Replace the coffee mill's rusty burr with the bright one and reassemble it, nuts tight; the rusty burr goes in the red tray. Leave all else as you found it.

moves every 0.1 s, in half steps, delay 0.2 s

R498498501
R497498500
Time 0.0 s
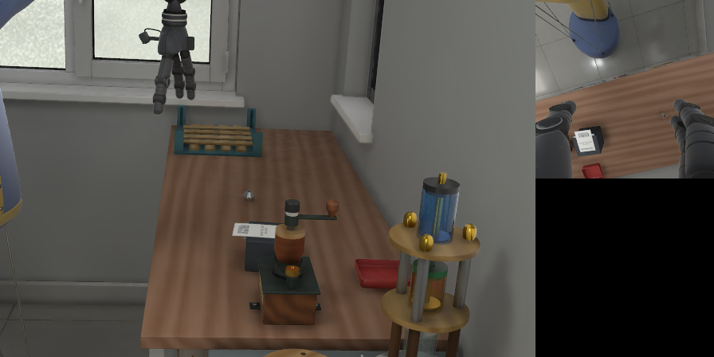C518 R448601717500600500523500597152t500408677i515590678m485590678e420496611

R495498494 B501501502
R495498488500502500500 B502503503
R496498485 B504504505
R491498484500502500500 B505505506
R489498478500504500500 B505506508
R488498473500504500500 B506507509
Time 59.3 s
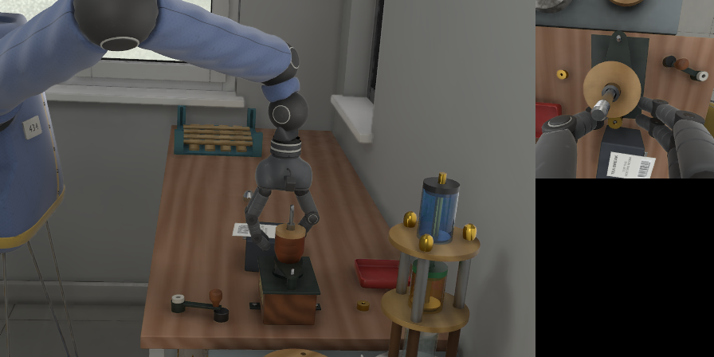C518 R516646616501600500400501491037t500469676i515530678m485529678e448527537

R497496503
hold
R497496505
R492496515
R486498530
R482498541
R476500549e515494524
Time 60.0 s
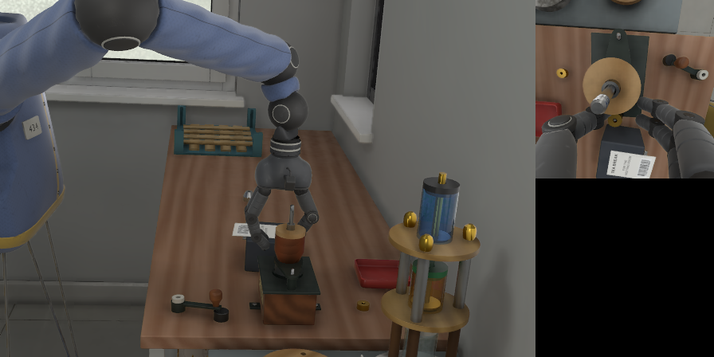C518 R515646618501600500400501491038t500469676i515530678m485529678e449527538

R462504542
R457506526t500503500
R475504498t500506499
R502498475t500502500
R513496460
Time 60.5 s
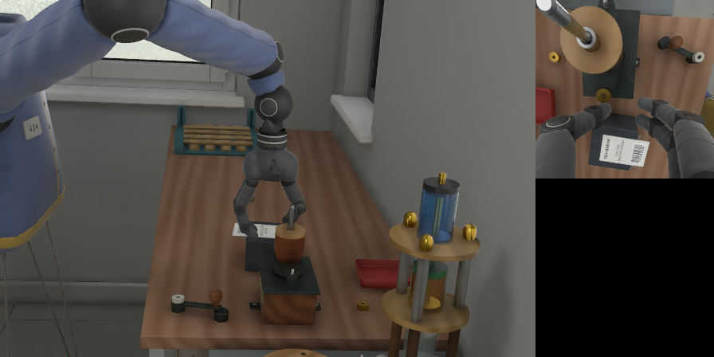C518 R508646627501600500400501491038t500469676i515530678m485529678e450525540

R518498450t500494502
R533500462t500489503
R543502479t500486504
R526500506t500483505e513498515
R496498529t500493501e511494517
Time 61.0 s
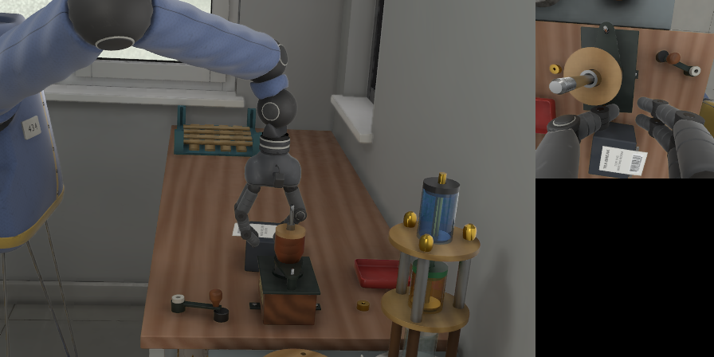C518 R513645616501600501400501491029t500478674i515530678m485529678e448528536

R481494542t500501499e513494518
R476496546t500506499
R463498539t500511498
R454500523t500513498
R473500496t500512498
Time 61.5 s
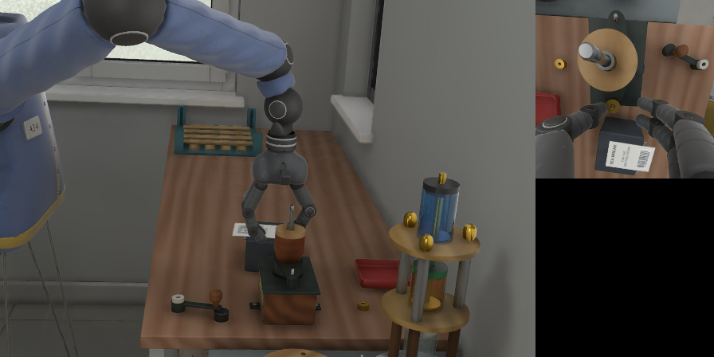C518 R513645625501600500400501491046t500461678i515530678m485529678e451525541

R502498475t500504499
R515498461t500498500
R519500455t500493502e485506479
R531500463t500489503
R540500479t500485504
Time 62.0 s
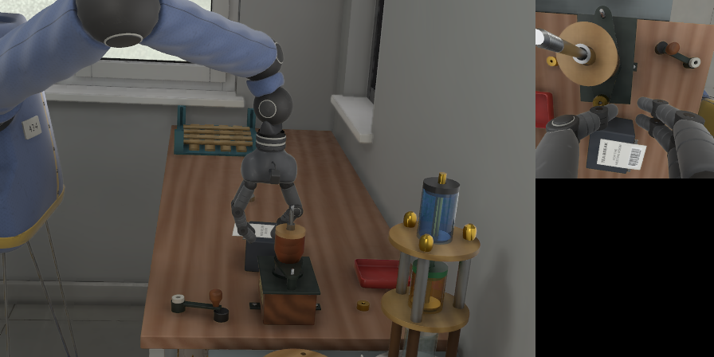C518 R510645621501600500400501490028t500479673i515530678m485529678e447526536

R525500505t500482505
R498500528t500493502
R482494544t500501500
R475494548t500506499
R461498541t500510498
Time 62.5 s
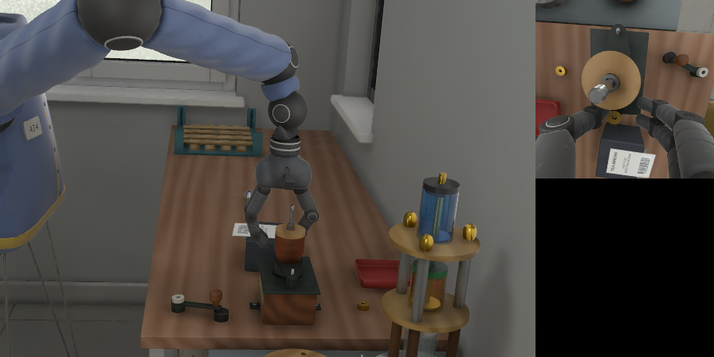C518 R515646620501600500400501491045t500462678i515530678m485529678e450526539

R454500523t500513498e496498498
R475502495t500511498
R502498475t500504499
R515498461t500499500
R519498455t500493502
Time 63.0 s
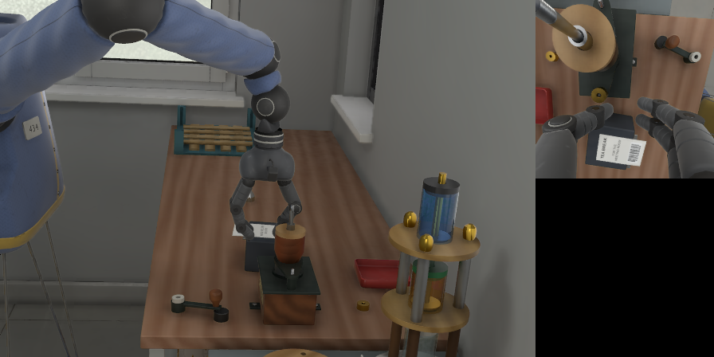C518 R508645625501600500400501491033t500473675i515530678m485529678e449526539

R531498463t500489503
R540500479t500486504
R525502508t500483505
R496500529t500494502e513494518
R481494542t500501500
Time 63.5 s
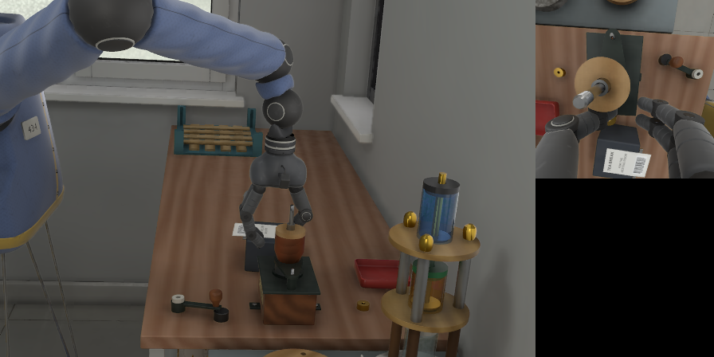C518 R515645616500600500400500491038t500469676i515530678m485529678e449528537

R475494548t500506499
R463498539t500511498
R456500522t500513497
R473500496t500512497
R501498476t500505499
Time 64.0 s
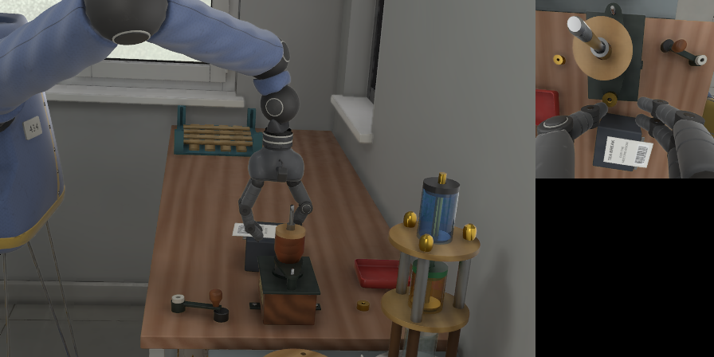C518 R510645626501600500400501491042t500465677i515530678m485529678e450525541

R513498463t500499501e486506480
R519500455t500493502e485506479
R531500463t500489503
R543500477t500486504
R541502505t500482505
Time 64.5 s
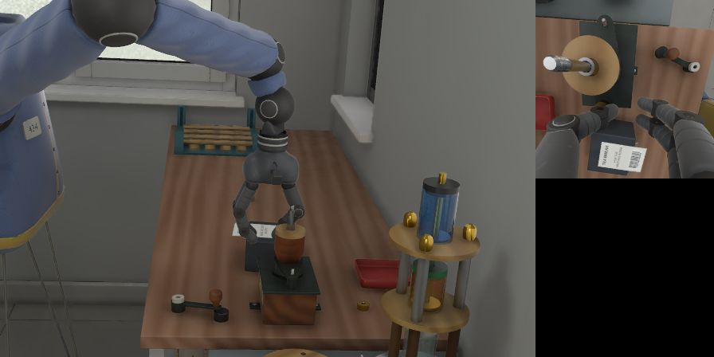C518 R511645618501600500400501490027t500480673i515530678m485529678e447527536

R524500525t500493502
R507494520t500501500
Rt500504499
hold
hold
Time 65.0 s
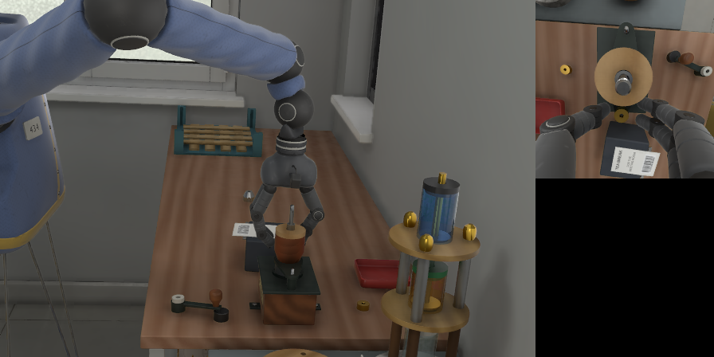C518 R518645619500600500400500491041t500466677i515530678m485529678e450527540

Rt500501500
hold
hold
hold
R491498489
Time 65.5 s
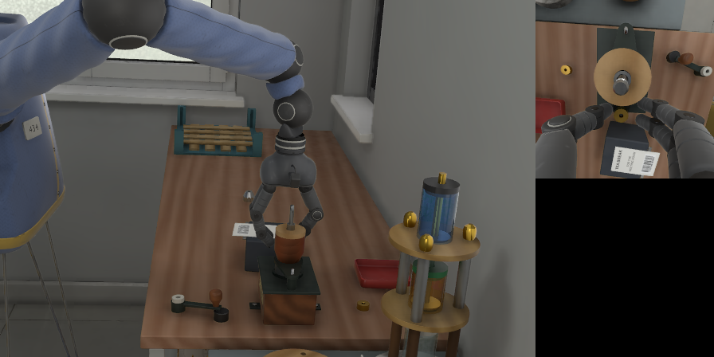C518 R518645619501600500400501491038t500469677i515530678m485529678e450527540

R483498480
R480496498
R481496524
R482498544e515492521
R477500551
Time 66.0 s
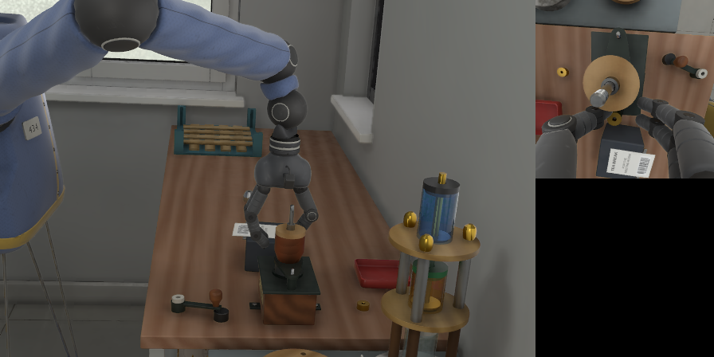C518 R515645618501600500400501491040t500467677i515530678m485529678e449527538

R462502542t500507499
R456504522t500508499
R475502495
R502500475t500501500
R514498464t500499500
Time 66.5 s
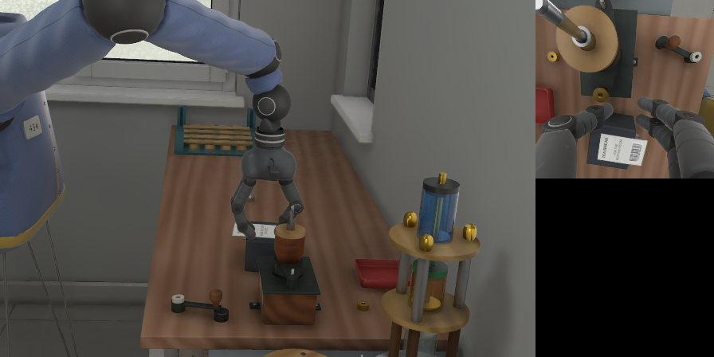C518 R508645625501600500400501491036t500471676i515530678m485529678e450526539

R521498456t500492502
R533500464t500489503e495506491
R543500479t500486504e506502508
R539500506t500483504
R522498523t500496501
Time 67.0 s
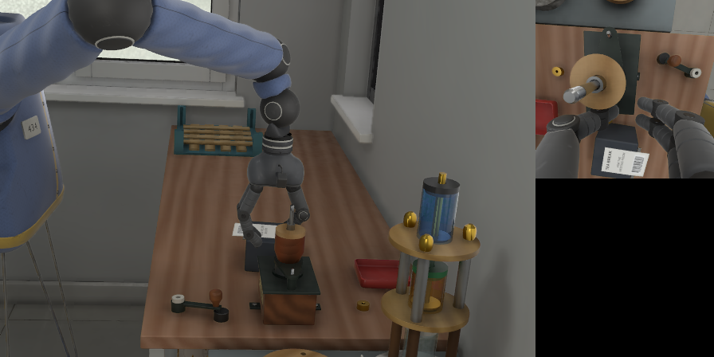C518 R515645616501600500400501491036t500470676i515530678m485529678e448527537

R508496519t500502499
hold
hold
Rt500502500
hold
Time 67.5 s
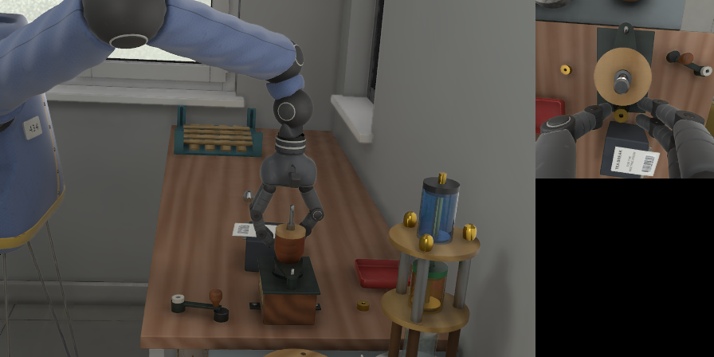C518 R518645619501600500400501491039t500468676i515530678m485529678e450527540

hold
hold
hold
R502498509
R504500515500500503500
R507500518498500504500
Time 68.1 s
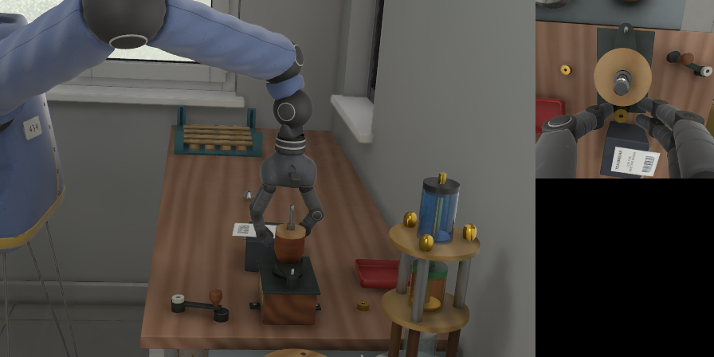C518 R518645619501600500400501491038t500469676i515530678m485529678e451527540

R507500515498500504500
R503498510
hold
hold
hold
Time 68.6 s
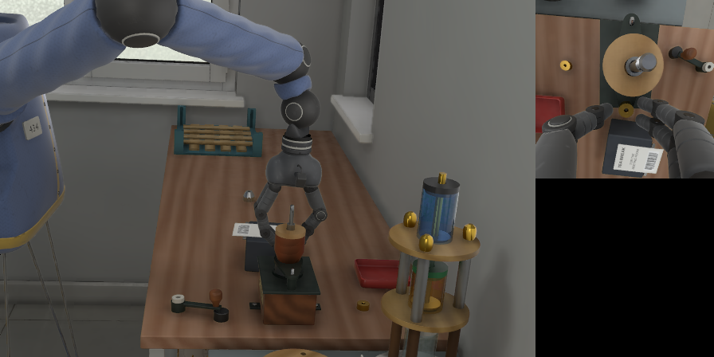C518 R520646622497600499400497491038t500469676i515530678m485529678e454527544

Rt500504500i500497500m500497500
Rt500512500i500489500m500489500
Ri500489500
Rt500512500i500489500m500489500
Rt500502500i500499500m500499500
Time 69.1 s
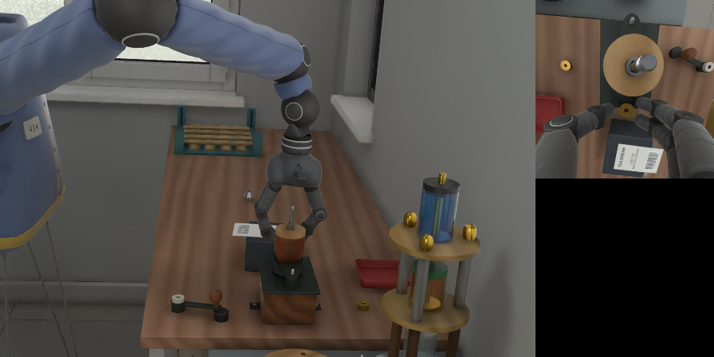C518 R520646622498600499400498491025t500476677i515524678m485524678e454527544

Rt500504498i500498499m500498499
Rt500506497i500496498m500496498
Rt500507497i500495498
Rt500507497i500494498m500495498
Rm500495499
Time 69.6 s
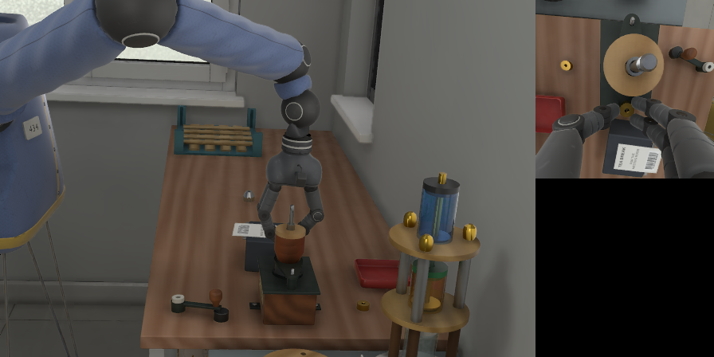C518 R520646622498600499400498491015t500481676i515520678m485519677e454527544

hold
Rm500496499
hold
hold
R497488503
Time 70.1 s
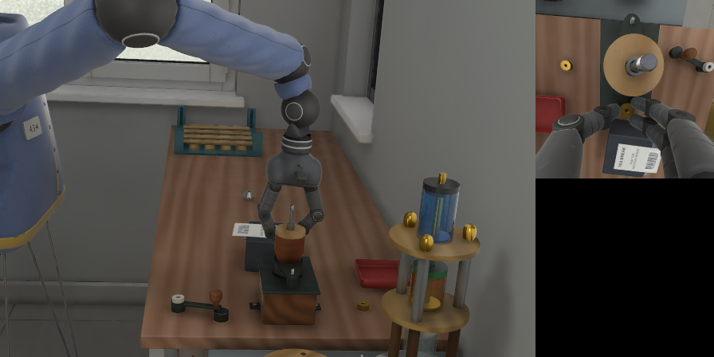C518 R520646622498600499400498491014t500482676i515519677m485518678e454527544

R497478503
R494466505
R489464509t500502500i500499500
R478482521t500501500i500499500m500498500e497492503
R464508535t500497503i500500502m500499502e505500506
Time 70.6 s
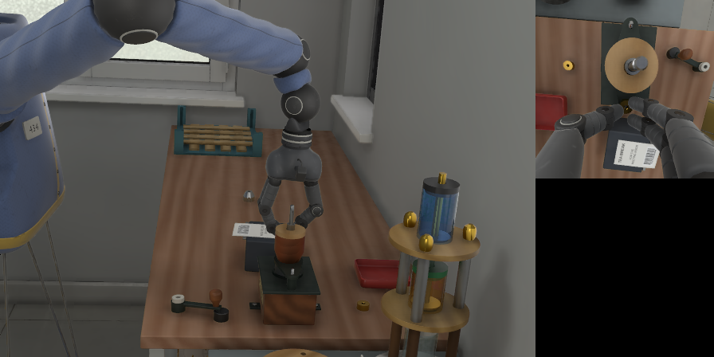C518 R520641623498600499400498491004t500487673i515514676m485515676e452524544

R448530547t500495503i500503502m500503502e512512505
R435542550t500499501i500501501m500501500e515520503
R425548538t500499500m500499500e512526492
R443532519t500503499i500498499m500496499e505520488
R477510507t500500501i500498501m500498501
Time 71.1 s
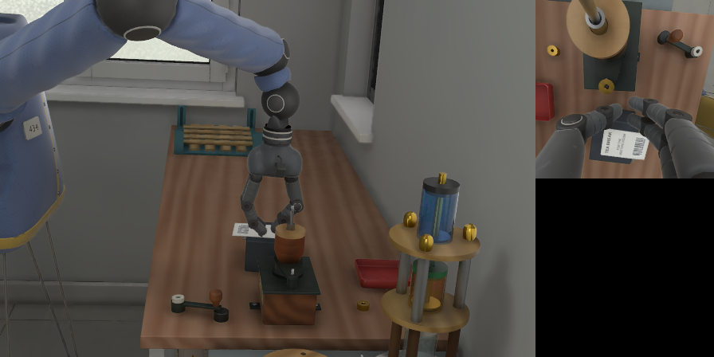C518 R507647633498600499400498491008t500485676i515516678m485515678e455526546

Rt500501500i500499500m500501500
Rt500499501i500499501m500500501
R504494502500500500500t500490500i500509500m500510500
R511490501t500483500i500515500m500516500
R530482501499500498500
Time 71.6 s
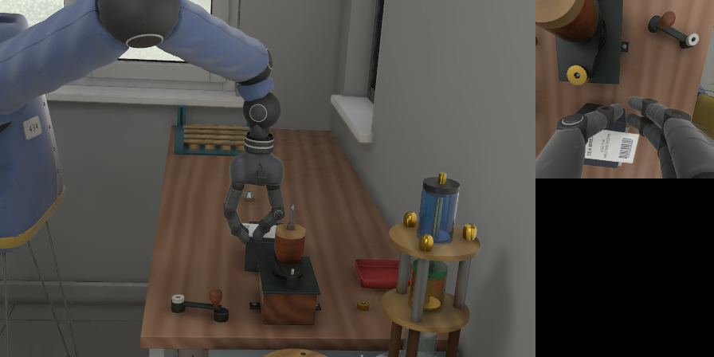C518 R502650634498600499400498491006t500485676i515514678m485514678e455527545

R551474499i500509500m500509500
R561466485500500497500t500497500
R555462466e486488493
R537460451500500497500
R517464443
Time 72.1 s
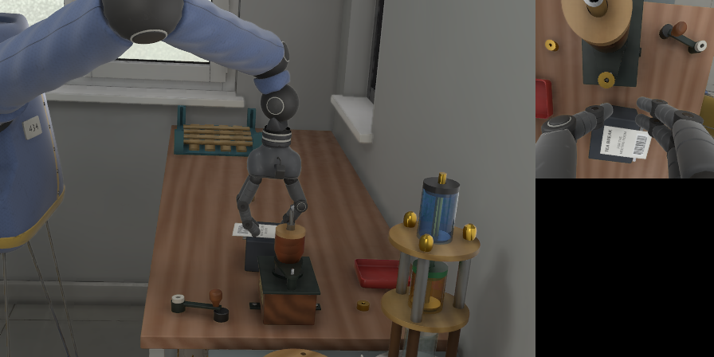C518 R514644631499600499400499491038t500469676i515529678m485529678e454524547

R507486449500500497500
R504512468
R501526486
R499526496
R496518501
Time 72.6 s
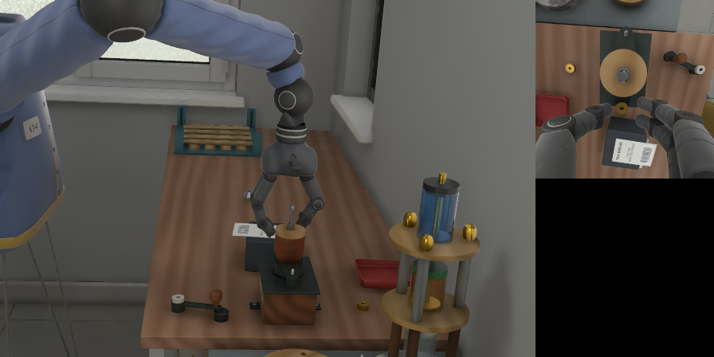C518 R518642619500600500400500491038t500469676i515529678m485529678e450526540

R497506503499500498500
hold
hold
hold
R497498503
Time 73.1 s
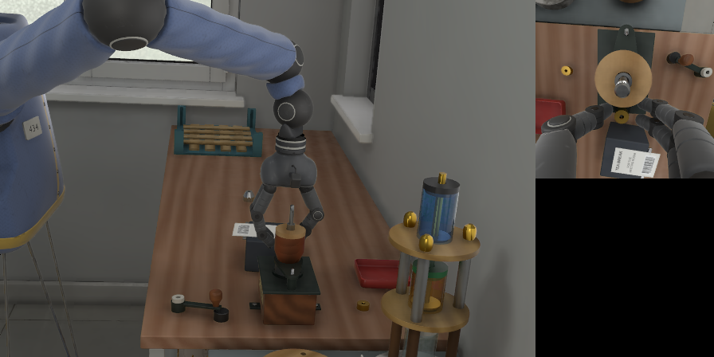C518 R518645619501600499400501491038t500469676i515529678m485529678e451527539

R495498504
hold
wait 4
R491498489e491500489
R482498481
R479496500
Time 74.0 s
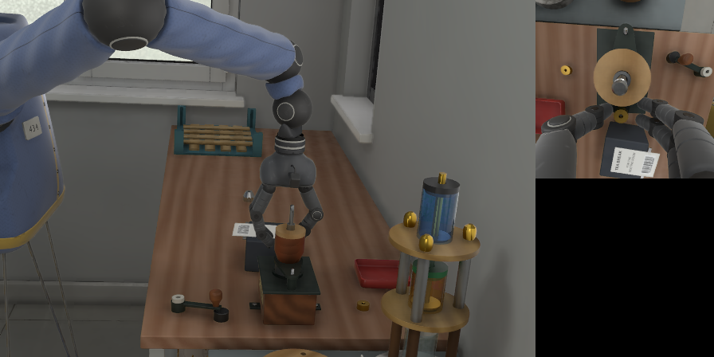C518 R518645619501600499400501491038t500469676i515529678m485529678e450527539

R481496524
R484498543
R477500551
R462502542t500508499
R456504522t500509499e500500500
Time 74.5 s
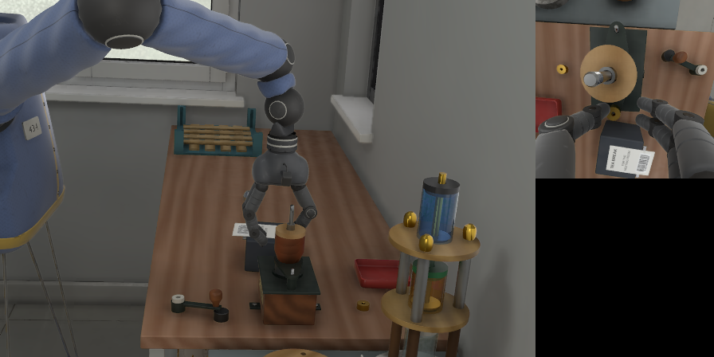C518 R514644622502600499400502491044t500462677i515529678m485529678e450526540

R475504495t500507500
R502500477t500502500
R513498463t500499500
R519498455t500493502
R534498463t500489503
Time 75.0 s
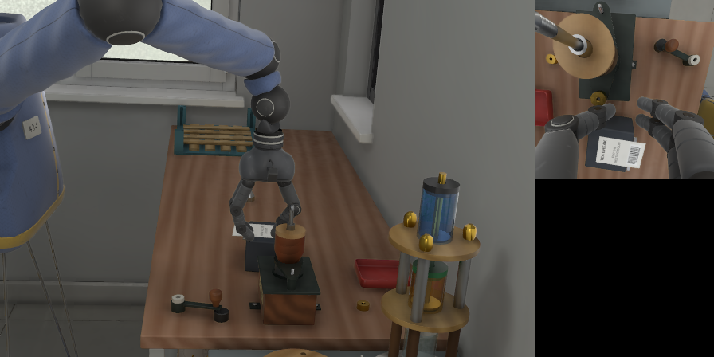C518 R509645623501600500400501490029t500477675i515529678m485529678e448526537

R546500480t500486504
R538502507t500485504e518498521
R519498523t500497500e519496526
R506494519t500502499
Rt500504499
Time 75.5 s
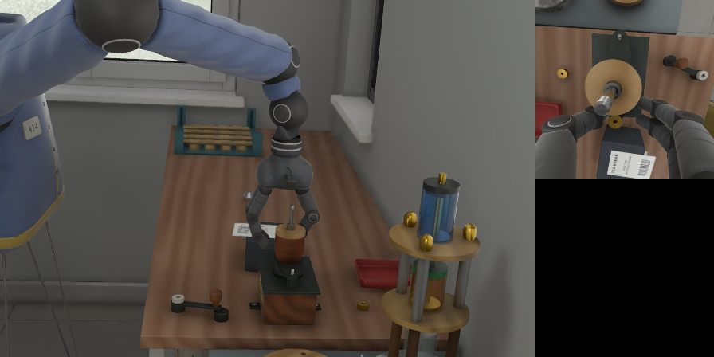C518 R518646618500600500400500491042t500465678i515529678m485529678e450527540

hold
hold
R500496503t500501500
R500496503
hold
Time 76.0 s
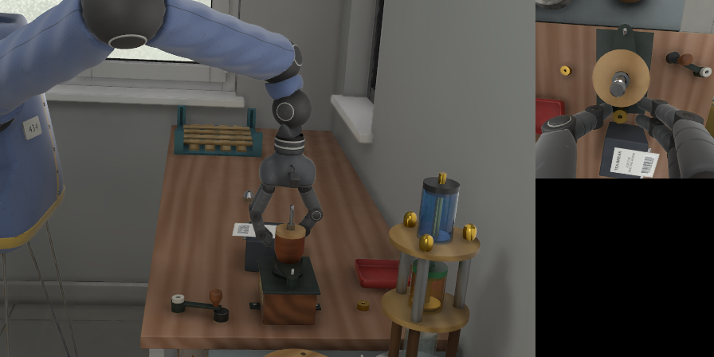C518 R518645619501600500400501491038t500468677i515529678m485529678e450527540

hold
hold
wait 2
R502500509500500503500
R507502515
R510502518500500503500
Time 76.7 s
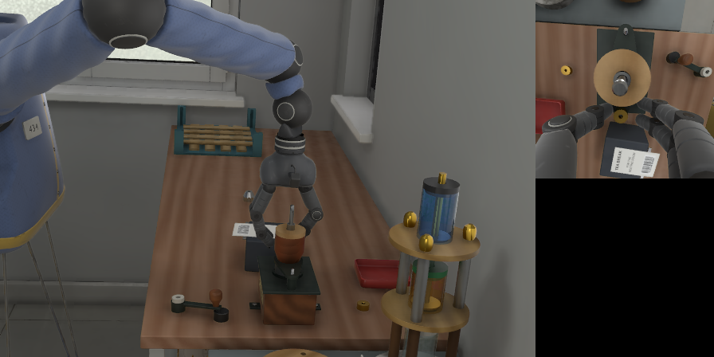C518 R518645619500600500400500491038t500469677i515529678m485529678e451527541

R507502515500500503500
R503500510500500503500
hold
hold
hold
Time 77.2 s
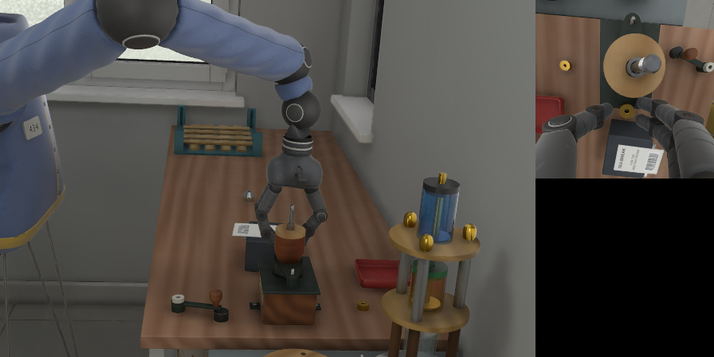C518 R520646622497600499400497491038t500469677i515529678m485529678e454527544

hold
Rt500504500i500496500m500496500
Rt500512500i500488500m500488500
Rt500512500i500488500
Rt500512500i500488500m500488500
Rt500503499i500498499m500498499
Rt500504497i500497498m500497498
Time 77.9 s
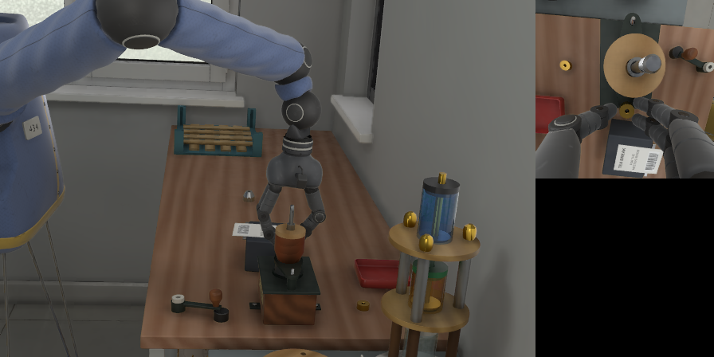C518 R520646622497600499400497491018t500479677i515520678m485520678e454527544

Rt500507496i500495497m500495497
Rm500495498
hold
Rt500506498
hold
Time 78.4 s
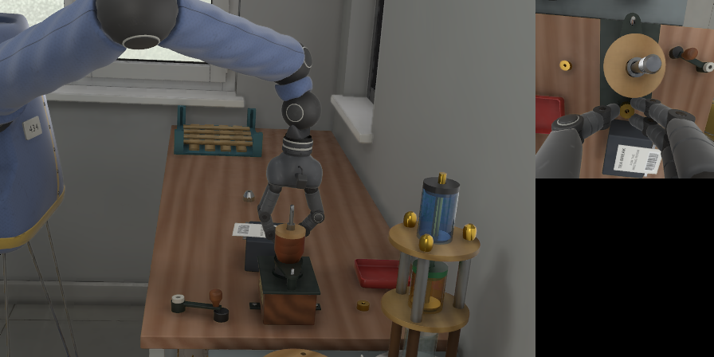C518 R520646622497600499400497491015t500481676i515518678m485519677e454527544

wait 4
R496496501
hold
hold
R498488501
R498478501
R494466505
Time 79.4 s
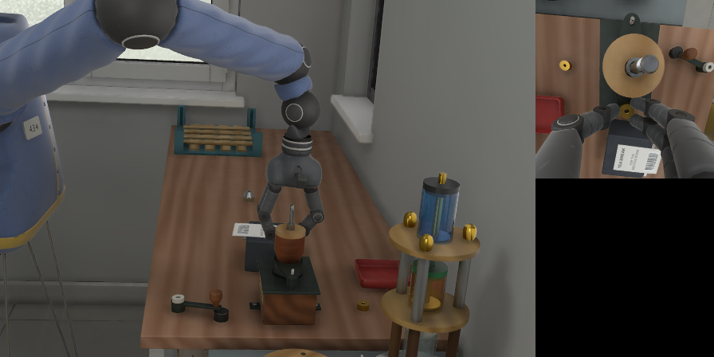C518 R520646622497600500400497491015t500481676i515518677m485518677e454527544

R491462511
R477480522e498488507
R463508534
R449530545
R435542550
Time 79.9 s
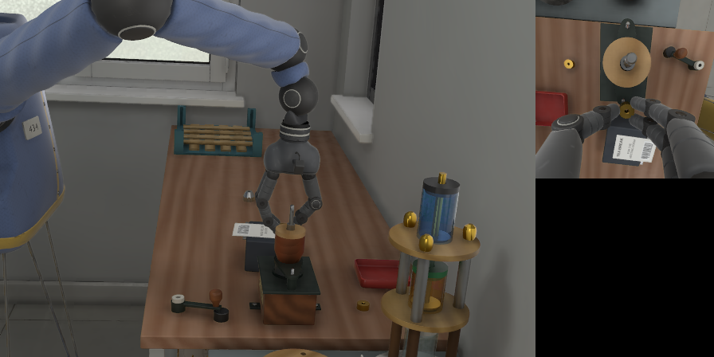C518 R517640625498600499400497491015t500481676i515518677m485518677e453524545

R423548539e512522498
R416548524
R412548504
R416550490
R433558486e498536473
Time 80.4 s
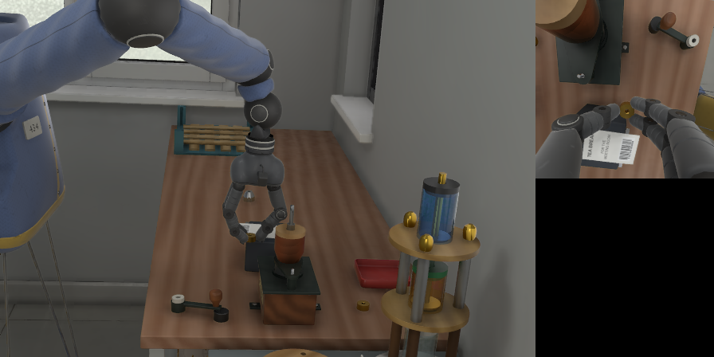C518 R497653634498600499400498491015t500481676i515518677m485518677e455530543

R454564492e508536485
R476554499
R492540499
R497526500
R498514501
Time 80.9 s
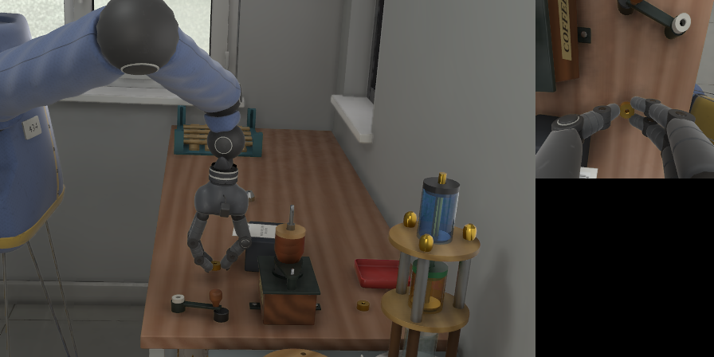C518 R484670632497600500400497491015t500481676i515518677m485518677e457538539

R498506501
hold
hold
hold
R498498501
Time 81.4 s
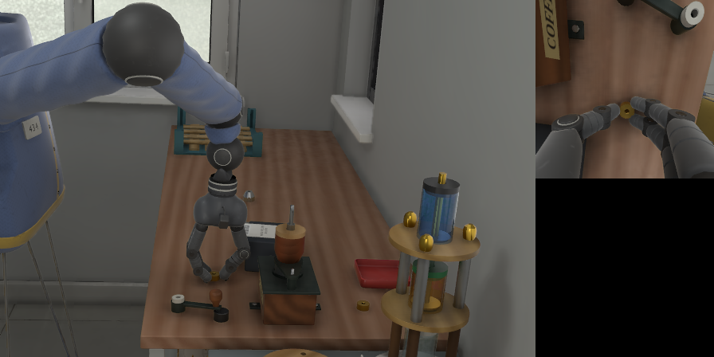C518 R484673631497600500400497491015t500481676i515518677m485518677e458540539

R497500503
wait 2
R500500503
hold
Rt500504499i500496499m500496499
R498498501t500501500i500499500m500499500
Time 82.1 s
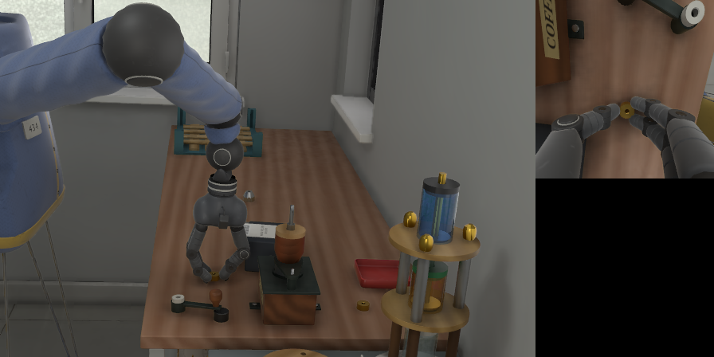C518 R484673632498600500400497491015t500481675i515519677m485519677e458540539

Rt500499500i500501500m500501500
Rt500497500i500502500m500502500
Rt500496500i500503500m500503500
Rt500495500i500504499m500504499
R498496501t500485501i500512500m500512500
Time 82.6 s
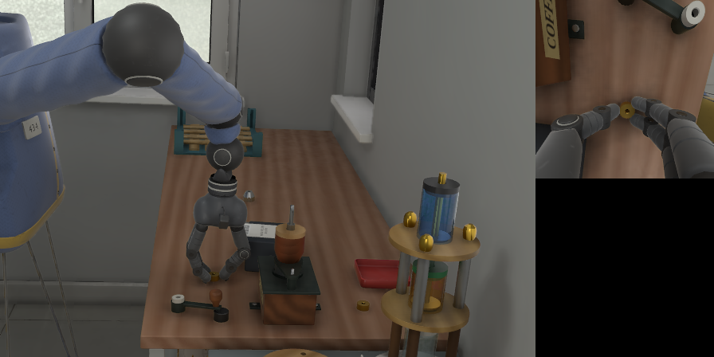C518 R484673631497600500400497491018t500480675i515521678m485521678e458540539

R497488503t500474501i500520500m500520500
R497476503499502498500t500472501i500522501m500522501
R500452503499508498500t500484500e483472499
R500428503500512500500t500495500i500508500e472460495
R500410503500514500500t500501500e464456489
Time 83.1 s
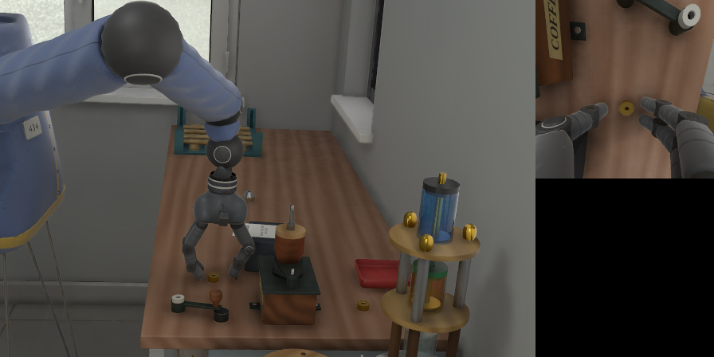C518 R484670631498600499400498492066t500453677i515541678m485541678e456537539

R503400500500518500500e461454488
R521400498498520501500t500501500e467458492
R543410492498520501500e473464499
R565428487500520500500e484474506
R579442482500520500500
